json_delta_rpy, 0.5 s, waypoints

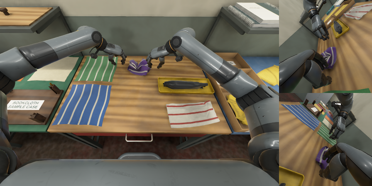R 625 -92 875, 14 1 -99, 25 97 5, 30, tips 17 23 124, 26 70 125, 6 70 125, -13 40 67. L 656 130 874, 17 0 -99, -28 96 -5, 31, tips 17 -23 123, 26 -71 125, 6 -70 125, -13 -40 67. Base. Head 0 55. Camera 122 0 1305, 57 0 -82, 0 -100 0

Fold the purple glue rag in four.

{"right": {"position": {"x": 0.2, "y": -0.4, "z": 0.0}, "index": {"index_x": -0.5, "index_y": 0.1, "index_z": 0.0}, "middle": {"middle_x": 0.0, "middle_y": 0.1, "middle_z": 0.0}, "ring": {"ring_x": -0.3, "ring_y": -0.4, "ring_z": -0.3}}, "left": {"position": {"x": 9.8, "y": -42.8, "z": -34.7}, "rotation": {"roll": -2.7, "pitch": 8.3, "yaw": 15.7}, "thumb": {"thumb_x": 0.1, "thumb_y": 0.5, "thumb_z": 0.0}, "index": {"index_x": 0.0, "index_y": 1.0, "index_z": 0.0}, "middle": {"middle_x": 0.0, "middle_y": -0.1, "middle_z": 0.0}, "ring": {"ring_x": -0.2, "ring_y": -0.2, "ring_z": -0.2}}}
